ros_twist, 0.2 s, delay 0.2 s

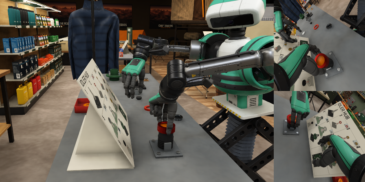R 518 85 996, -1 0 -100, 61 79 0, 62, tips 15 8 125, 23 86 126, 6 85 125, -10 40 66, -21 39 60. L 445 283 937, 1 0 -100, -2 100 0, 56, tips 15 -10 125, 23 -82 125, 6 -80 125, -10 -43 56, -22 -41 51. Base. Camera 644 950 1249, -14 -95 -27, -99 14 2

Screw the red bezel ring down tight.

right_twist: {linear: {x: 0.000, y: 0.000, z: 0.000}, angular: {x: 0.00, y: 0.00, z: 0.00}}
right_gripper: {position: 0.062}
right_thumb: {thumb_x: 0.000, thumb_y: 0.000, thumb_z: 0.000}
right_index: {index_x: 0.000, index_y: 0.000, index_z: 0.000}
right_middle: {middle_x: 0.000, middle_y: 0.000, middle_z: 0.000}
right_ring: {ring_x: 0.000, ring_y: 0.000, ring_z: 0.000}
right_little: {little_x: 0.000, little_y: 0.000, little_z: 0.000}
left_twist: {linear: {x: -0.005, y: 0.009, z: -0.002}, angular: {x: 0.02, y: -0.02, z: 1.46}}
left_gripper: {position: 0.063}
left_thumb: {thumb_x: -0.003, thumb_y: -0.019, thumb_z: 0.004}
left_index: {index_x: 0.001, index_y: 0.010, index_z: 0.000}
left_middle: {middle_x: 0.005, middle_y: 0.005, middle_z: 0.000}
left_ring: {ring_x: 0.005, ring_y: 0.008, ring_z: 0.017}
left_little: {little_x: 0.004, little_y: 0.006, little_z: 0.017}
cmd_vel: {linear: {x: 0.000, y: 0.000}, angular: {z: 0.00}}
